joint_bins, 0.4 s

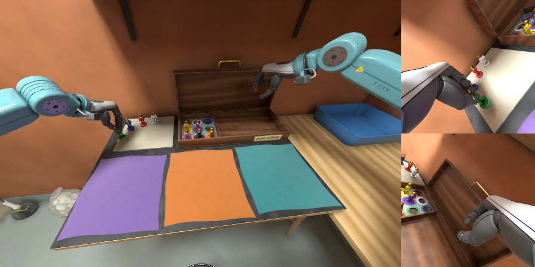R joints 102 56 -74 92 -95 52 -172, 644 -246 199, 26 15 -95, 83 48 30, 11, tips 15 28 124, 16 65 125, 7 44 74. L joints 99 63 -84 104 65 -59 37, 599 297 95, 9 -1 -100, -98 18 -9, 5, tips 16 -34 124, 21 -51 124, 4 -57 125. Torso joints 227. Base. Head -3 43. Camera 185 -4 426, 73 -4 -68, -5 -100 0

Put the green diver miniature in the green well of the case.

128 128 128 128 128 128 128 29 128 128 128 128 128 128 128 128 128 143 107 138 125 134 102 137 0 127 128 128 128 129 129 128 128 128 128 128 128 128 128 128
